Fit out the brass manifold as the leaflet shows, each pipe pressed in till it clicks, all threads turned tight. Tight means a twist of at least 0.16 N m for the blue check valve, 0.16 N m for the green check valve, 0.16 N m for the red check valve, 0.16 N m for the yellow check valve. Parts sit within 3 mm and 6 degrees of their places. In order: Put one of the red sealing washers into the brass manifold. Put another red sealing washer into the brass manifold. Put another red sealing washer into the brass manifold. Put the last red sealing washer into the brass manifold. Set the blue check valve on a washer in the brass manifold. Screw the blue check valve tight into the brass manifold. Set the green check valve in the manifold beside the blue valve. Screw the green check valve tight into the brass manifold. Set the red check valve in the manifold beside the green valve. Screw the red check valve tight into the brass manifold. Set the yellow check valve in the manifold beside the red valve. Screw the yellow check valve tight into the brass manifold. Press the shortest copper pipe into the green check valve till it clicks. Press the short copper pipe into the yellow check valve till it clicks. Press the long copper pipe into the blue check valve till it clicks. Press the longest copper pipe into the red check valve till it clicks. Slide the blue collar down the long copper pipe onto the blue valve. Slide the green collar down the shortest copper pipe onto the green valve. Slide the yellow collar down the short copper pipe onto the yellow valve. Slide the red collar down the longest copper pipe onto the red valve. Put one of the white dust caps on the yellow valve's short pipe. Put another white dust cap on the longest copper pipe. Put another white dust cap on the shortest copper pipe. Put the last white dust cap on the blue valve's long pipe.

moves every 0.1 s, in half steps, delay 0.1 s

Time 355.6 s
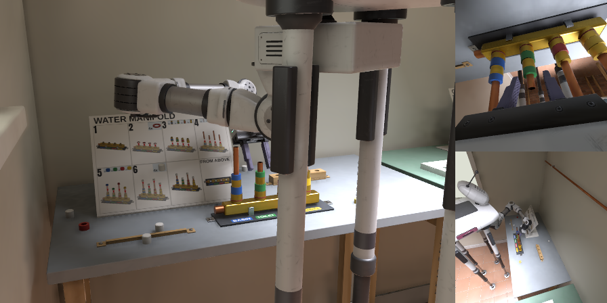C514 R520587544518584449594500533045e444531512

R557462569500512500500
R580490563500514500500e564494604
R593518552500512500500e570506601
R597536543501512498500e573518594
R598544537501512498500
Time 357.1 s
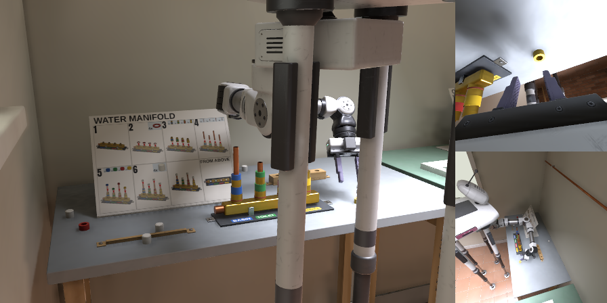C514 R590608557500584445600500501045e504545564

R521506490501502498500e516504504
hold
hold
hold
R501526498
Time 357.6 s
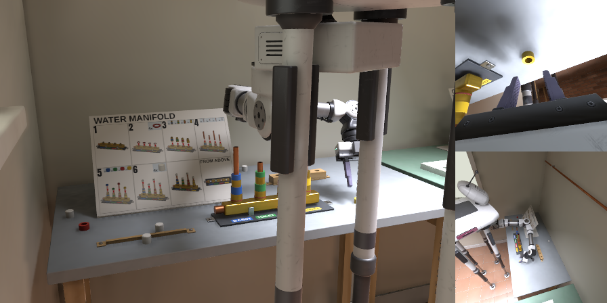C514 R593609556500584446600500500045e506545565

R501550498
R501556498
R501544498
R500526500
hold
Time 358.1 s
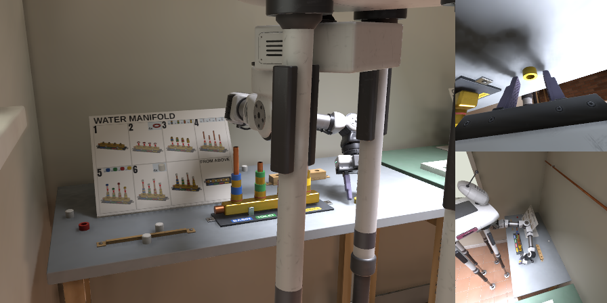C514 R593620556500584445600500500045e508551565

hold
hold
R500500500500500500460
R500500500500500500460
R500500500500500500460
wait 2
R500500500500500500466
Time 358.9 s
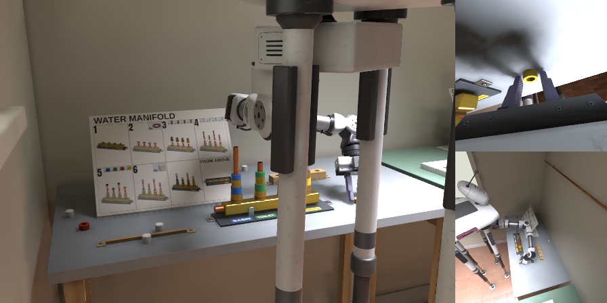C514 R593620556500584446600500500025e508551565

hold
hold
R498484499
R496458500
R482432500500498500500
R463414501499496502500
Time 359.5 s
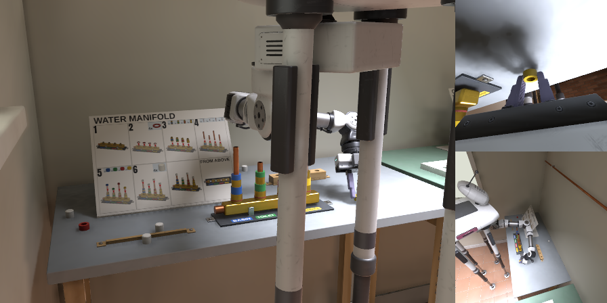C514 R593616556500584446600500500024e507549565

R445408501499492502500
R434412502500492500500
R429416502498492499500e425450471
R428416501497492501500
R428418501499492502500
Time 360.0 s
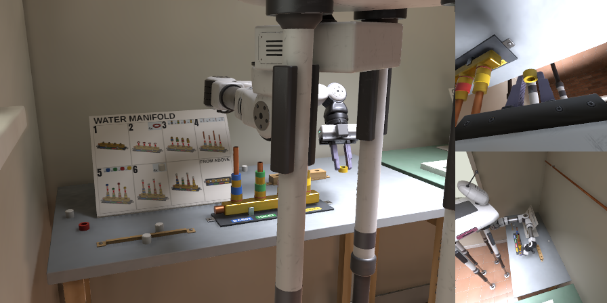C514 R577591556504584446600499507024e487534558

R427418503499492502500
R427418503500492500500
R425420502498492499500
R432444501497494501500e448470456
R445482501499494502500
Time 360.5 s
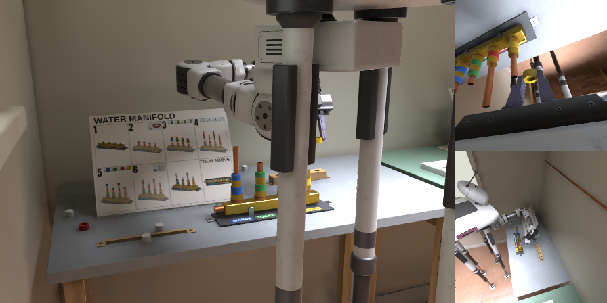C514 R557570557509584446599499515024e471525546

R466506501
R486506502
hold
hold
hold
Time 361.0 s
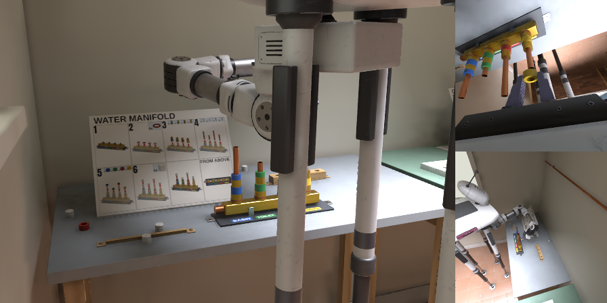C514 R551570557509584446599500517024e467525544

R503514481
R507528463
R507532465
R505530478
R501526489
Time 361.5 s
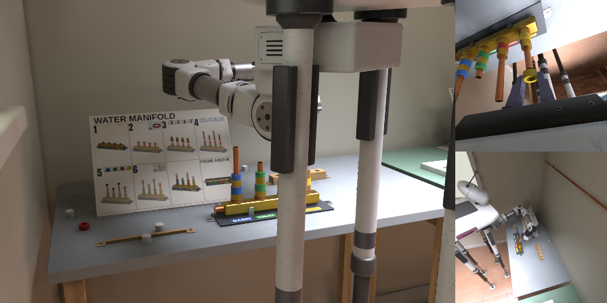C514 R553575551509584446599500517024e466528543

R499524497
R500536500
R500550500
R502558501e497522501
R502556501
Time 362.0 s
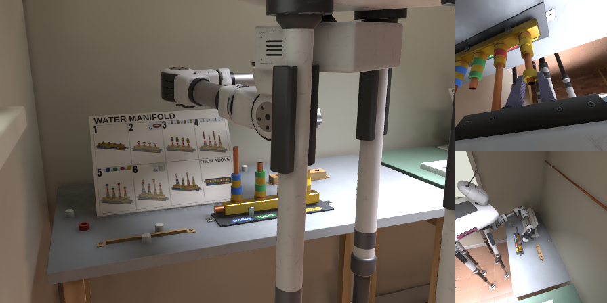C514 R553585550509584446599500517024e465533543

R500542500
R500528500
R500516500
hold
hold
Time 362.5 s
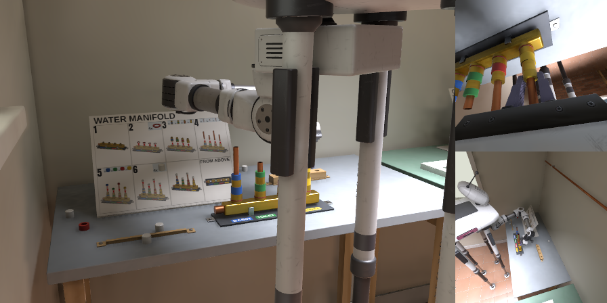C514 R553593550509584446599500517024e466536544

R500504500500498500521
hold
hold
hold
hold
hold
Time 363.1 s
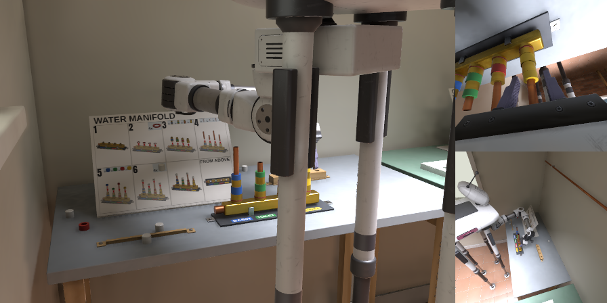C514 R553594550510584446598500518045e465536543

R495486509
R487464520500496500500
R468450533500480500500
R439450536500460500500
R415466531500446500500
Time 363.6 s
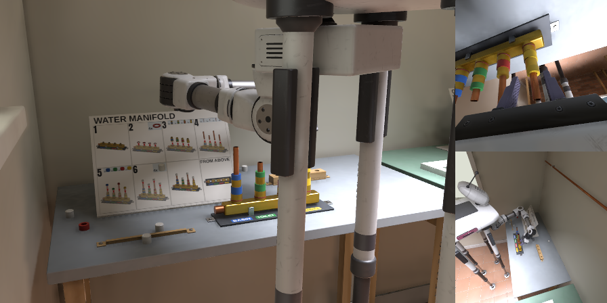C514 R548586555515584448596500527045e460532537

R401486522500442500500e420490392
R397502513500442500500e429492385
R394510504500442500500
R394514496500442500500
R394516488500442500500
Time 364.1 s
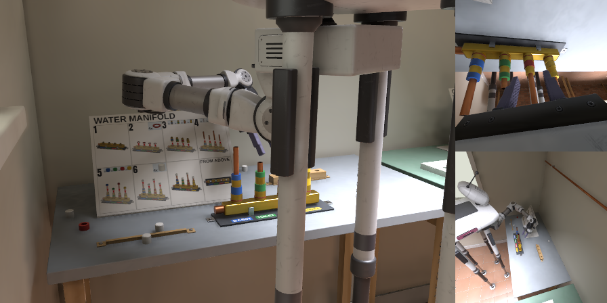C514 R521584559540584463569499573045e441532506

R396516483499442502500
R396516479497442501500
R396516476500442500500e490500369
R395516473500442500500e500498372
R396516470500442500500e509502377
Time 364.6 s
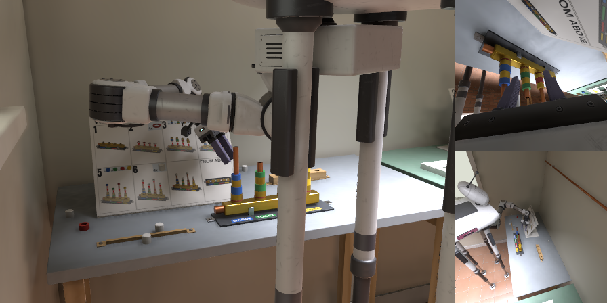C514 R493588554553584488522500598045e437533471

R397516468500442500500e517502383
R396516467500442500500
R397516465500442500500
R396516462500442500500
R394516462499442502500
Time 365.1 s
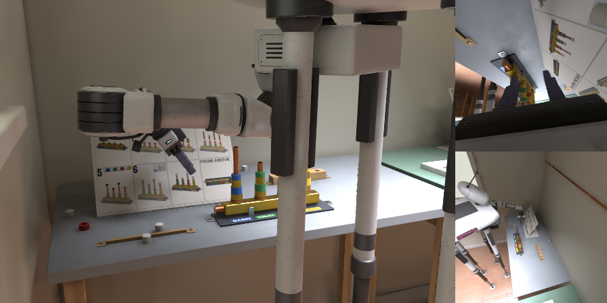C514 R469592546553583515474500596045e441534448

R394516462499442502500
R395516460500440500500
R395518460500440500500
R393518459500442500500e531494453
R393520459500442500500
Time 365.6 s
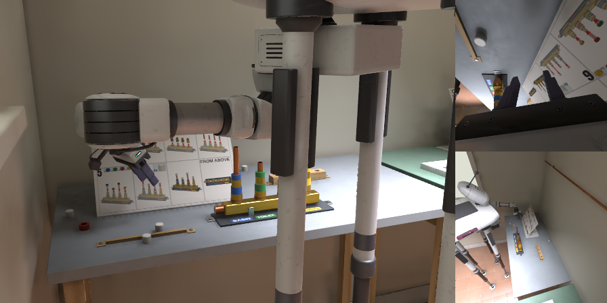C514 R438597534536584542424500565045e452534426

R392522456500442500500
R392526456499442502500
R394530457499442502500
R409536463500446500500
R431540472500456500500
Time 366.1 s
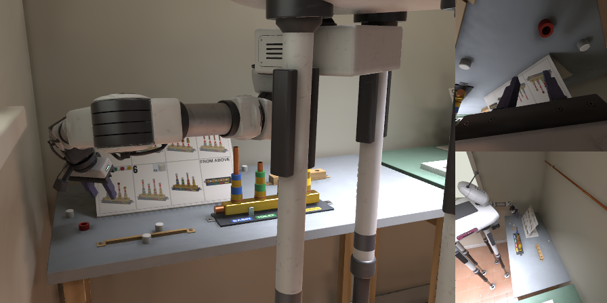C514 R410604523510584554402500517045e456535420

R459532484499472502500
R483516494499488502500
hold
hold
R499526502500500500500
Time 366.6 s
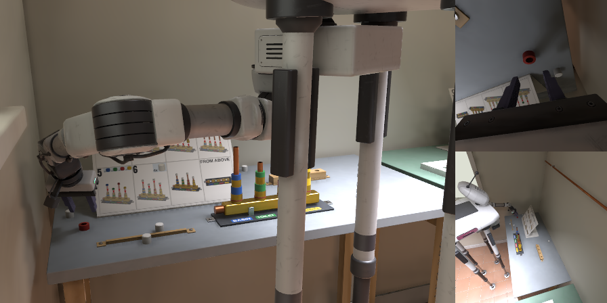C514 R402609520500584554400500500045e456535420

R496550503
R496556503
R497546501
R500526500
hold
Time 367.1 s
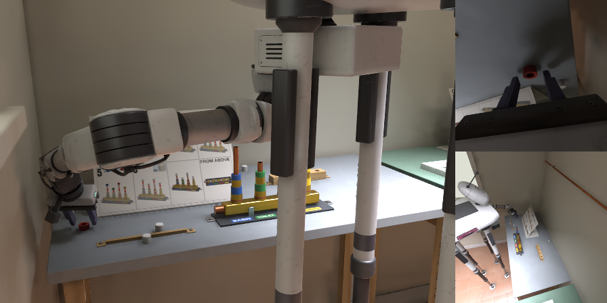C514 R402620520500584554400500500045e455542421

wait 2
R500500500500500500460
R500500500500500500460
R500500500500500500460
hold
R500500500500500500460
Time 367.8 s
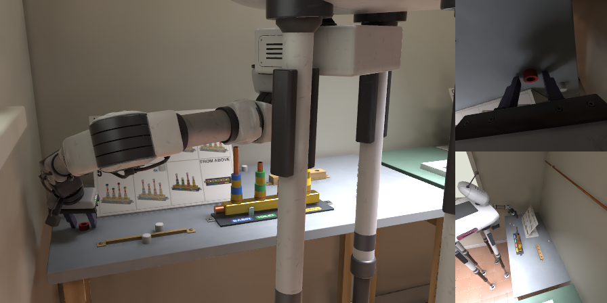C514 R401621520500584554400500500027e455542421

R500500500500500500473
hold
hold
R504486502
R510462503
R530442507500508500500
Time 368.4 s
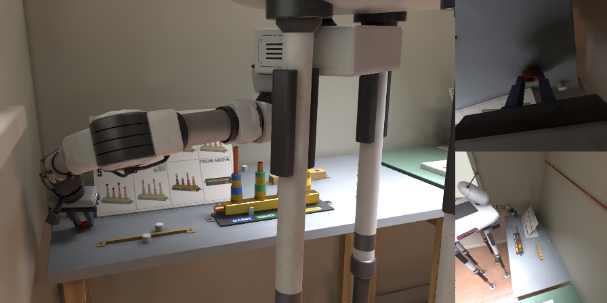C514 R402617520500584554400500500026e455539421

R558434514500526500500
R582436519500538500500
R592440522500544500500
R597446525501546498500
R600450524501548498500
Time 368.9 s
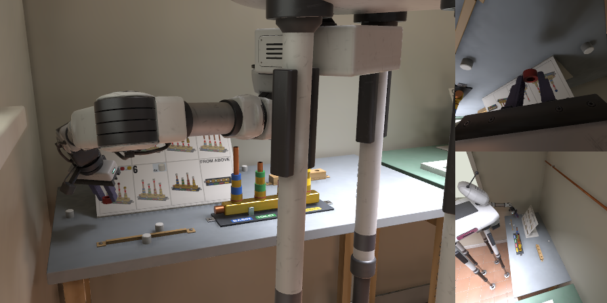C514 R423601525517584552405500531026e458533419

R600454524500548500500
R600454524500546500500e491480513
R601454522499546497500e486478522
R601454522499546497500
R601456522500546500500
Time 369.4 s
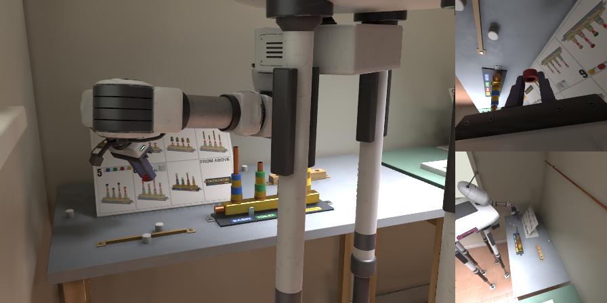C514 R449589531537584540426500567026e455528423

R599456521500548500500
R597456520501548498500
R597456520499546497500
R597454520498544499500
R597454520500546500500
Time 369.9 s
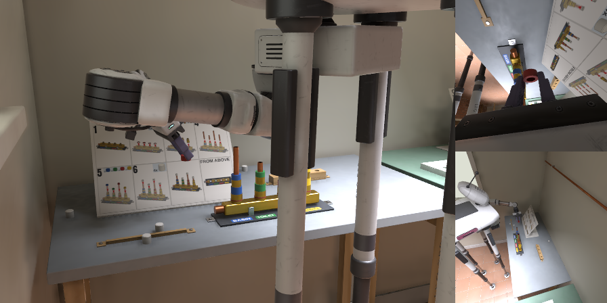C514 R472578537549584523457500590026e450525431

R596456520501546498500e470480572
R596456520501546498500
R596456520500546500500
R596456520500546500500
R595456521501544498500
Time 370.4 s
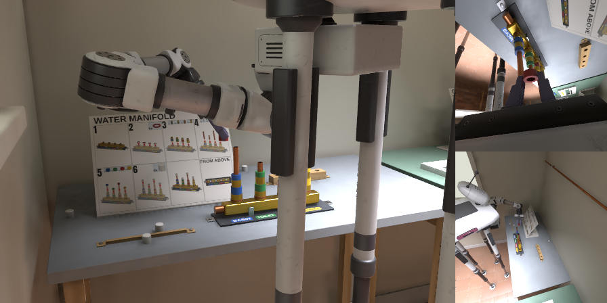C514 R501565543554584499502500600026e441518457

R593458520499544497500e491474614
R595462521498546499500
R596468522500546500500
R585482519501540498500
R562502514501532498500
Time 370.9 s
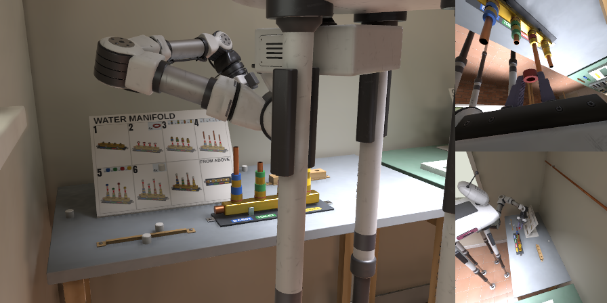C514 R525556548549584477542500591026e442513489

R537512507500520500500
R516510504500508500500
hold
hold
hold
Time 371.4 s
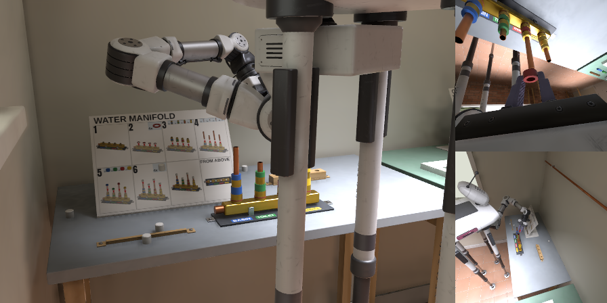C514 R530557549547584473550500587026e443513497

hold
R518512491e503494504
R534522481e504494509
R536528482e503500513
R526528489e500504509
R512526495
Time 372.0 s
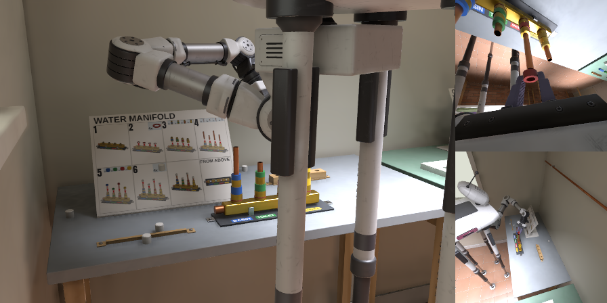C514 R535561547547584473550500587026e443513499

R503522499
R500530500
R500542500
R500556500
R500564500
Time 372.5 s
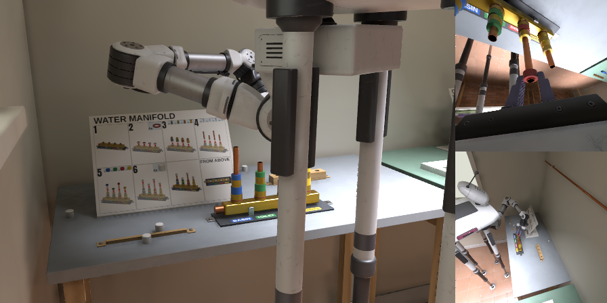C514 R537571546547584473550500587026e443517501

R500568500e497522510
R500568500e497522510
R500562500e499522511
R500554500e499524511
R499540502e500516509
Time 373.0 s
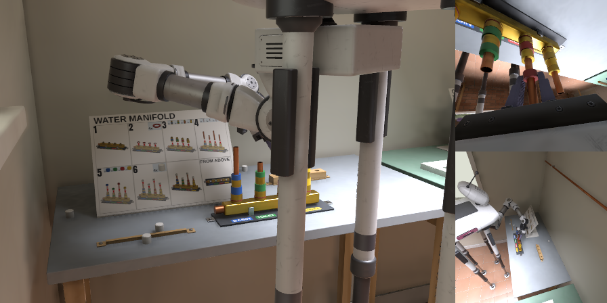C514 R537588546547584472550500587026e442524504

R499526502
R500514500
hold
hold
R500504500500500500514
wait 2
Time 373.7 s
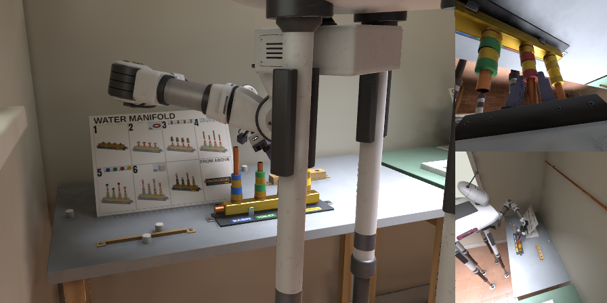C514 R537593546547584472550500587026e442525504

hold
hold
hold
R495486506500498500500
R484462514500492500500
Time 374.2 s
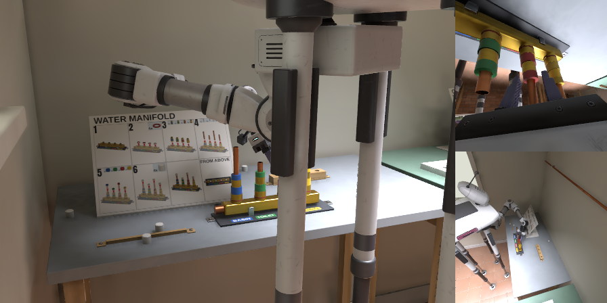C514 R537593546547584473550500587040e442525504

R472442533500470500500
R464430553500436500500
R463434578500410500500e502432425
R468448598500402500500e508444450
R478472614500402500500e506472488
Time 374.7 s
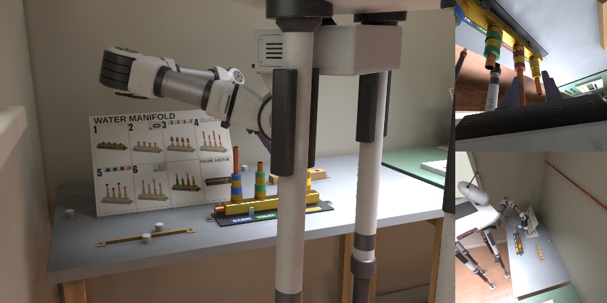C514 R529578560554584499501500600040e442513490

R487496622500402500500e519458521
R497512611501410498500
R504520589503424499500
R505524574502436501500e565412558
R503524569502440501500e549456563
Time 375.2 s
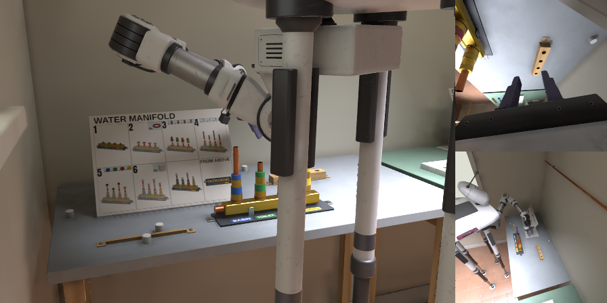C514 R527579587539584538430501571040e453495500

R504526567502440501500e530496569
R502528566502438501500e513532576
R501532568502436501500e501568586
R500538583502424501500e499614607
R496544597500408500500e526634630
